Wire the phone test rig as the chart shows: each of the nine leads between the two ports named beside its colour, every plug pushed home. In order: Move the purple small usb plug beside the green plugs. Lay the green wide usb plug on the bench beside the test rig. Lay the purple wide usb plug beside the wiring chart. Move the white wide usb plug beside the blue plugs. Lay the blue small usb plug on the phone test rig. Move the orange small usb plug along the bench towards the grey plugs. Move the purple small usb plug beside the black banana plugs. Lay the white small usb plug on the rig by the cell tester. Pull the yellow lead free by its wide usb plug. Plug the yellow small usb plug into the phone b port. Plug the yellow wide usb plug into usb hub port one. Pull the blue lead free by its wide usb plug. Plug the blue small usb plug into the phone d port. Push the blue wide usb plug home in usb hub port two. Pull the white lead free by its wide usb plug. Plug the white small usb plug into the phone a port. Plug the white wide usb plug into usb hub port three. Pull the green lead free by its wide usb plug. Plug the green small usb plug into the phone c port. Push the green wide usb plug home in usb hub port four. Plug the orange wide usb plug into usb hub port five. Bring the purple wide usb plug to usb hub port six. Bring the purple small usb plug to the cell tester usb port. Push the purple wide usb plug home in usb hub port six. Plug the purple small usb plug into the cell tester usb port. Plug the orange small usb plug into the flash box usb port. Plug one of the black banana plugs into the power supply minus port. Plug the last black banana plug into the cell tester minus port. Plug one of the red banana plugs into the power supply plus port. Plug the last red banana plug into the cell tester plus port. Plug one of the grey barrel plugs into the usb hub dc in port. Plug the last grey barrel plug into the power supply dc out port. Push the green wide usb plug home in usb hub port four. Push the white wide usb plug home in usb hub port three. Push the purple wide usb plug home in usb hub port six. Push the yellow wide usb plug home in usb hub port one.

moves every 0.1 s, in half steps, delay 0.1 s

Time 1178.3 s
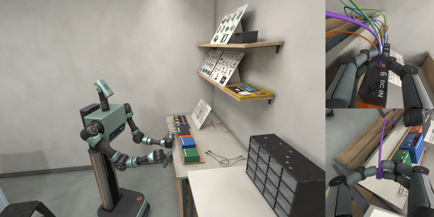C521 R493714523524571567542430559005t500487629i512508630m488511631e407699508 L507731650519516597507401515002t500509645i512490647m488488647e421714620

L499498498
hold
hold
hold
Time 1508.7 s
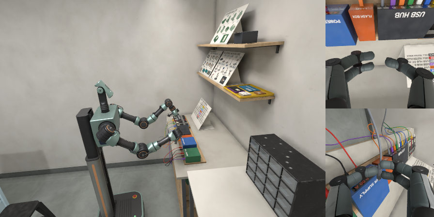C521 R511707599494564576511424565003t500488629i512508630m488509630e441692536 L528684645548587508497492600019t500518630i512483631m488482631e434678632

B485542572
B486538567
B488534559
B490528548
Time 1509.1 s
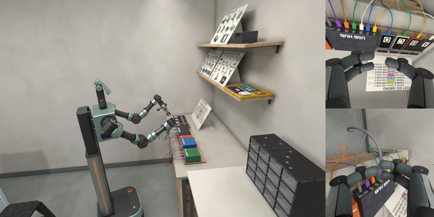C521 R491706646478565573497425566003t500488629i512508630m488509630e436692569 L498684695546587517477493597019t500518630i512483631m488482631e410678662

B493520534
L502498493 B497510518
hold
hold
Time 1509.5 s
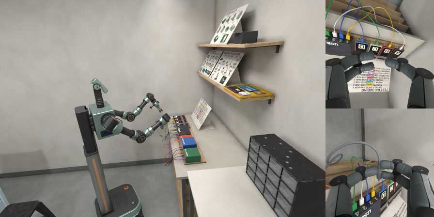C521 R477706668471565570490425565003t500488629i512508630m488509630e430692585 L479684717544587522467493594019t500518630i512483631m488482631e395678675

hold
hold
hold
hold
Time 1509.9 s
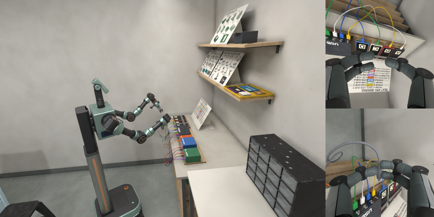C521 R478706667471565571490425565003t500488629i512508630m488509630e431692585 L481684715543587522467492594019t500518630i512483631m488482631e395678674

hold
hold
hold
hold
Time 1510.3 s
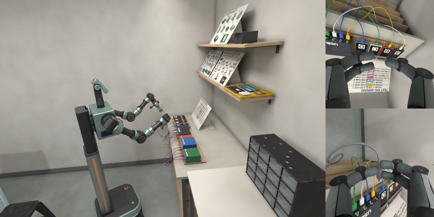C521 R478706667471565570490425565003t500488629i512508630m488509630e431692585 L480684716543587522467492594019t500518630i512483631m488482631e395678675

hold
hold
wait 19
R513520471486504493500
R526540444471506487500
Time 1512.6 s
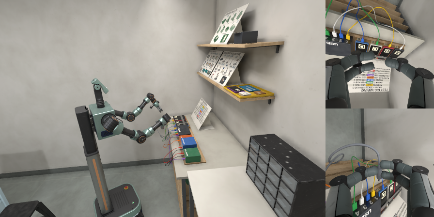C521 R478706667471565570490425565003t500488629i512508630m488509630e431692585 L480684716543587522467492594019t500518630i512483631m488482631e395678675

R536542431464506485500
R539534428466506484500
R541526427467506483500
R542520426465506483500
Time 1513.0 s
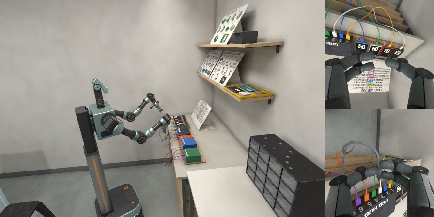C521 R485715654481581555487442580003t500488629i512508630m488509630e432693582 L480684716543587522467492594019t500518630i512483631m488482631e395678675

R542510429465506483500
R544508424465506480500
R544508422465506480500
R540508420465506480500
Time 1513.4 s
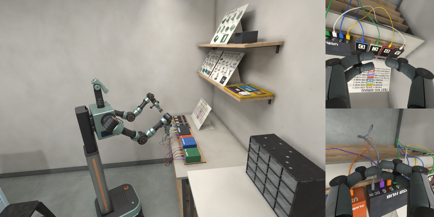C521 R495719638494594534484465592003t500488629i512508630m488509630e434692580 L480684716543587522467492594019t500518630i512483631m488482631e395678675

R537508420465506480500
R532514419466506481500
R528520414466506484500
R522526414466506484500
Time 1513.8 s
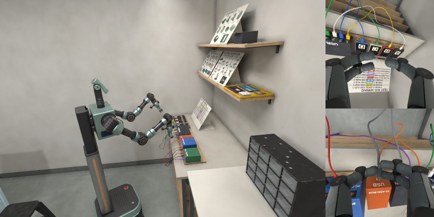C521 R504722621509599510485491598003t500488629i512508630m488509630e434693578 L480684716543587522467492594019t500518630i512483631m488482631e395678675

R519536435473504489500
R515544462484502493500
R514550483492500496500
R513550494
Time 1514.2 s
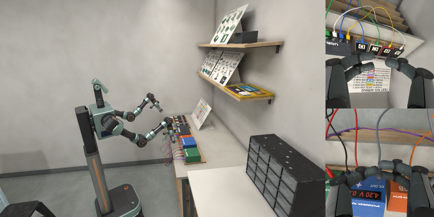C521 R509729606517598491488511599003t500488629i512508630m488509630e433696575 L480684716543587522467492594019t500518630i512483631m488482631e395678675

R507530499
hold
hold
hold
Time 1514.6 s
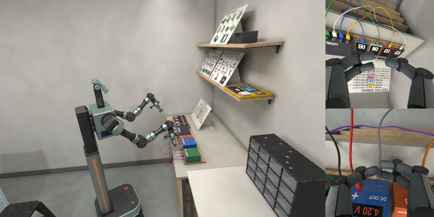C521 R511737606517598490488512599003t500488629i512508630m488509630e433697574 L480684716543587522467492594019t500518630i512483631m488482631e395678675

hold
hold
R501498502
hold
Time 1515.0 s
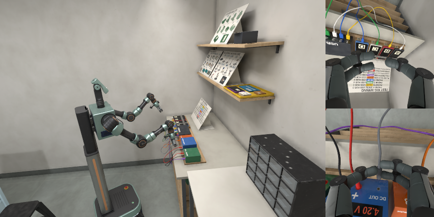C521 R511736606517598490488512599003t500488629i512508630m488509630e433697574 L480684716543587522467492594019t500518630i512483631m488482631e395678675

R498496501
hold
hold
hold
R509496498
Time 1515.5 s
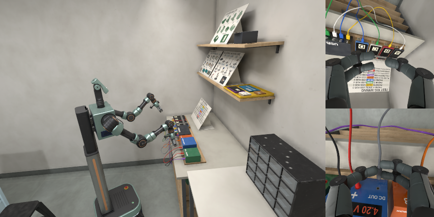C521 R511736606517598490488512599003t500488629i512508630m488509630e433697574 L480684716543587522467492594019t500518630i512483631m488482631e395678675

R522496498498502501500
R529494497
R526494497
R514496498500500500500
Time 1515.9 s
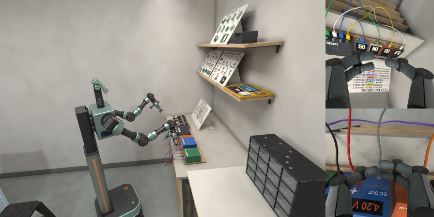C521 R516736606516598489489513599003t500488629i512508630m488509630e436693575 L480684716543587522467492594019t500518630i512483631m488482631e395678675

hold
hold
hold
hold
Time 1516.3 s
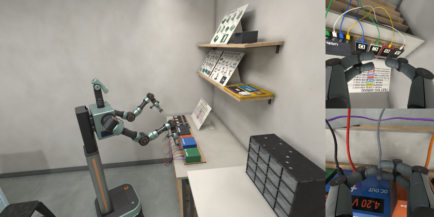C521 R517736606516598489489513599003t500488629i512508631m488509630e438692575 L480684716543587522467492594019t500518630i512483631m488482631e395678675

hold
R502498499
R504496499501500502500
R504496499
R504498499
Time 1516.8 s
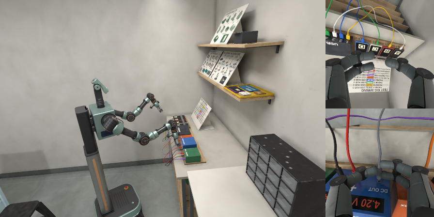C521 R518736606516598490489512599003t500488629i512508631m488509630e439691575 L480684716543587522467492594019t500518630i512483631m488482631e395678675

R503500500
R504498499
R503496497
R504494499
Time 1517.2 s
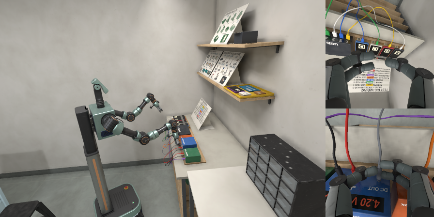C521 R519736606515598490489512599003t500488629i512508631m488509630e440690575 L480684716543587522467492594019t500518630i512483631m488482631e395678675

R507496499
R510496499
R512496498
R514496498
